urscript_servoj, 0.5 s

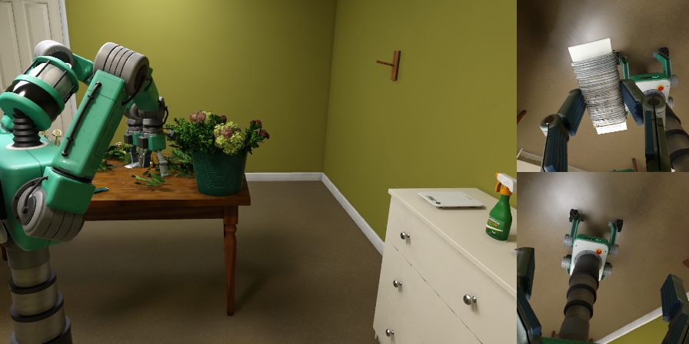R joints 152 -1 47 100 -22 -62 55, 400 -23 1073, 0 1 -100, 0 -100 -1, 116. L joints 157 -7 -4 108 11 -49 -2, 470 272 1022, 0 1 -100, 12 -99 -1, 39. Torso joints 262. Base. Camera -158 -1184 1474, 63 72 -30, 76 -65 3
servoj([2.6591, -0.0113, 0.8195, 1.7483, -0.3890, -1.0755, 0.9536]) # right
rq_move(0) # right
servoj([2.7339, -0.1282, -0.0751, 1.8816, 0.1899, -0.8636, -0.0266]) # left
rq_move(169) # left
set_torso([0.262])
set_base([0.000, 0.000, 0.0000])

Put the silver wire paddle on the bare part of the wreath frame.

servoj([2.6589, -0.0175, 0.8219, 1.7433, -0.3874, -1.0785, 0.9559]) # right
servoj([2.7345, -0.1220, -0.0778, 1.8832, 0.1887, -0.8624, -0.0305]) # left
rq_move(190) # left
set_base([0.027, 0.093, 0.0058])
